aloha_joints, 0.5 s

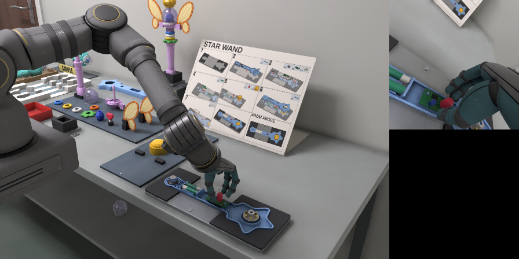R joints 8 77 -61 106 -56 -68 68, 363 -345 35, 0 0 -100, 96 -27 0, 24, tips 13 21 104, 21 57 106, 5 57 105. Torso joints 573. Base. Camera -223 -732 527, 71 56 -43, 62 -79 0
[0.132, 1.345, -1.071, 1.848, -0.969, -1.178, 1.191, 0.30, 0.013, 0.021, 0.104, 0.021, 0.057, 0.106, 0.005, 0.057, 0.105, 0.573, 0.000, 0.000, 0.000]

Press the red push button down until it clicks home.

[0.120, 1.314, -1.100, 1.827, -1.017, -1.169, 1.244, 0.31, 0.013, 0.021, 0.104, 0.021, 0.059, 0.106, 0.005, 0.059, 0.105, 0.573, 0.000, 0.000, 0.000]
